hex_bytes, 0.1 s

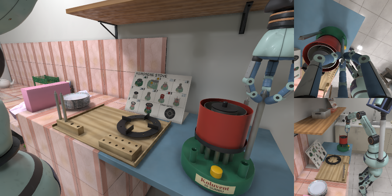R 285 102 316, 0 100 0, -61 0 -79, 7, tips 0 -13 146, 8 5 145, -11 5 145. Base. Camera 406, 0 32 95, 100 -1 0

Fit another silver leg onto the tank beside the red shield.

802800820800800800F89800800800800800800800800800800800800
